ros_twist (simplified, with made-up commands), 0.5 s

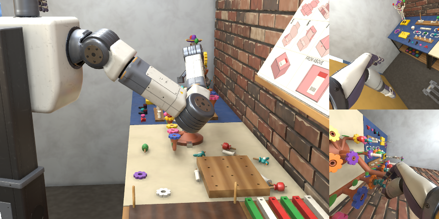R 588 -454 289, 57 -52 -64, 68 73 1, 10, tips 16 29 123, 16 65 124, 6 43 73, -10 40 65, -21 39 59. L 548 298 588, 0 0 -100, -100 0 0, 96, tips 15 12 123, 21 -106 124, 4 -106 125, -13 -107 122, -28 -104 102. Base. Camera -920 -696 601, 93 26 -28, 27 -96 -1

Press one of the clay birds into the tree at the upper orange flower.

right_twist: {linear: {x: 0.003, y: -0.002, z: -0.010}, angular: {x: 0.00, y: 0.00, z: 0.00}}
right_gripper: {position: 0.016}
right_thumb: {thumb_x: -0.001, thumb_y: -0.005, thumb_z: 0.002}
right_index: {index_x: -0.001, index_y: 0.004, index_z: 0.002}
right_middle: {middle_x: 0.000, middle_y: 0.000, middle_z: 0.002}
right_ring: {ring_x: 0.000, ring_y: 0.000, ring_z: 0.002}
right_little: {little_x: 0.000, little_y: -0.001, little_z: 0.002}
left_twist: {linear: {x: 0.000, y: 0.000, z: 0.000}, angular: {x: 0.00, y: 0.00, z: 0.00}}
left_gripper: {position: 0.096}
left_thumb: {thumb_x: 0.000, thumb_y: 0.000, thumb_z: 0.000}
left_index: {index_x: 0.000, index_y: 0.000, index_z: 0.000}
left_middle: {middle_x: 0.000, middle_y: 0.000, middle_z: 0.000}
left_ring: {ring_x: 0.000, ring_y: 0.000, ring_z: 0.000}
left_little: {little_x: 0.000, little_y: 0.000, little_z: 0.000}
cmd_vel: {linear: {x: 0.000, y: 0.000}, angular: {z: 0.000}}
